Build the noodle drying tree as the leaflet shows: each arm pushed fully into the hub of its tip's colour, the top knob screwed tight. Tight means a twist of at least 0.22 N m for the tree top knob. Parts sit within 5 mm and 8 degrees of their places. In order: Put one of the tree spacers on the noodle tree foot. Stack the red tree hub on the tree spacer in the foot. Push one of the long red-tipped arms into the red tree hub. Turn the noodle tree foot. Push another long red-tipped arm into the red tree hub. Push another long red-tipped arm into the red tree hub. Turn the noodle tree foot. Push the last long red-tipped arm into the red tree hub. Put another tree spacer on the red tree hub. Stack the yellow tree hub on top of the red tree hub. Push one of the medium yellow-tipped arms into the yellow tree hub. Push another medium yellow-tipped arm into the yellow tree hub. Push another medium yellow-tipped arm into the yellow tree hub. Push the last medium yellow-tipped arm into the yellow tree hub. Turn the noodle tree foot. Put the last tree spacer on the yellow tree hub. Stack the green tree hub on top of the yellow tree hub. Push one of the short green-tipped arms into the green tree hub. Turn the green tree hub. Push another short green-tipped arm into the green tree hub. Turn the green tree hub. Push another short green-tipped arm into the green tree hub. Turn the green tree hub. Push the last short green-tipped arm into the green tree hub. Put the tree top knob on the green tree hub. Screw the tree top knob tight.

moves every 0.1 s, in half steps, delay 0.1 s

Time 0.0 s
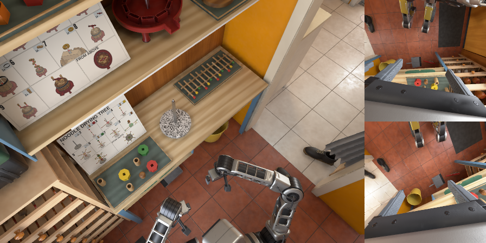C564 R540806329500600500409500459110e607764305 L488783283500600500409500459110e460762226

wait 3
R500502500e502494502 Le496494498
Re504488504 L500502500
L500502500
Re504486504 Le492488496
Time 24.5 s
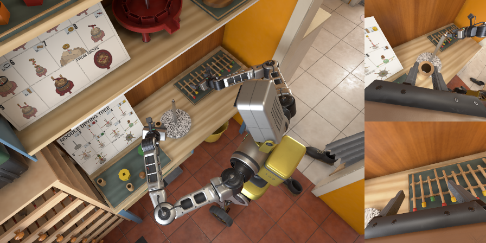C564 R521836492450564558575500566110e618784471 L470788397513564575599500483032e478767287

L541444530500518500500
L527466519500510500500
R500500500 L514482509502506498500
L506490504
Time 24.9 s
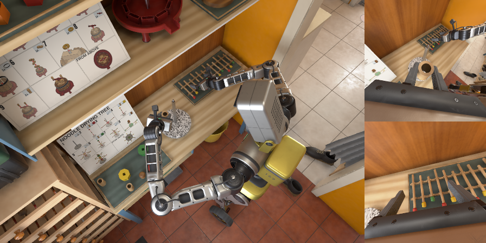C564 R521836492450564558575500566110e618784471 L477780402520564574596500474032e476765293

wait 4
L500500500
hold
hold
L505500516
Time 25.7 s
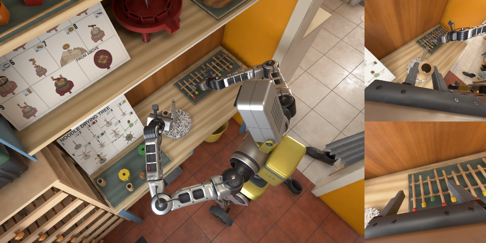C564 R521836492450564558575500566110e618784471 L477779402521564574596500473032e476765293

L510500534
L517502557
L521502575
L524500583500500502500e490488577
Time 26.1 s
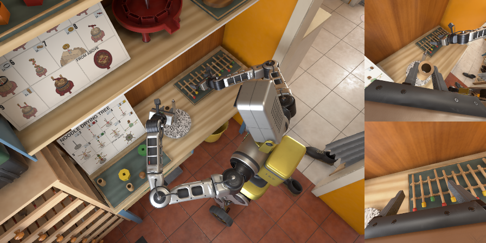C564 R521836492450564558575500566110e618784471 L480779412521564574596500473032e475765300

L522500579
L519500567
L516502553500500500500
L510506534
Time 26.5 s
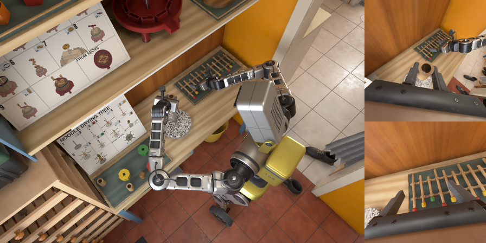C564 R521836492450564558575500566110e618785472 L484780428521564574596500473032e473763316

L505510518
L502516506
L500522502
L500524500
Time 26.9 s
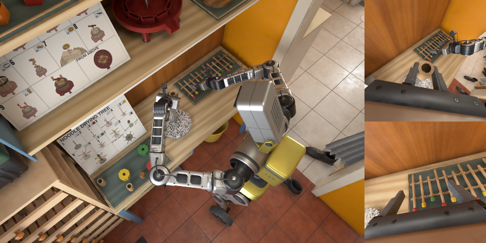C564 R521836492450564558575500566110e618785472 L485782431521564574596500473032e474763321

L500524498
L500518498
L500512500
L500506500
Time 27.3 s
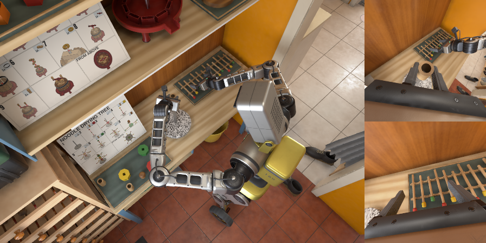C564 R521836492450564558575500566110e618785472 L485787431521564574596500473032e474766320

hold
hold
L500510500
L500524500
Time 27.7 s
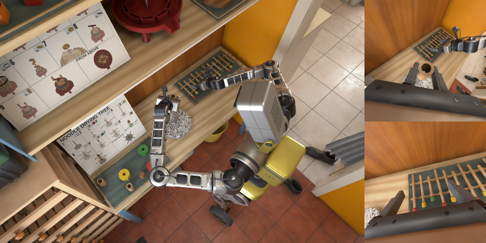C564 R521836492450564558575500566110e618785472 L485788431521564574596500473032e474766320

L500544500
L500560500
L500570500
L500574500
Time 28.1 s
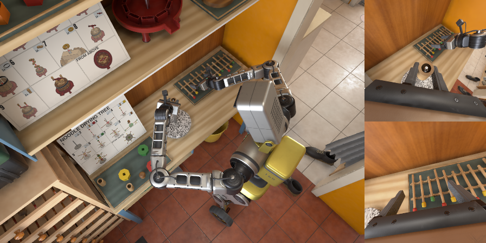C564 R521836492450564558575500566110e618785472 L485800431521564574596500473032e474772319

L500574500
L500574500
L500574500
L498574500
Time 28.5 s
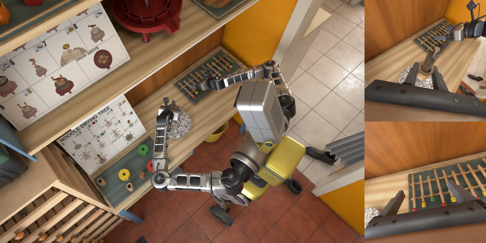C564 R521836492450564558575500566110e618785472 L485815431521564574596500473032e475778319

L498574500e510530502
L500574498e510528504
L500574498e510530504
L500574500
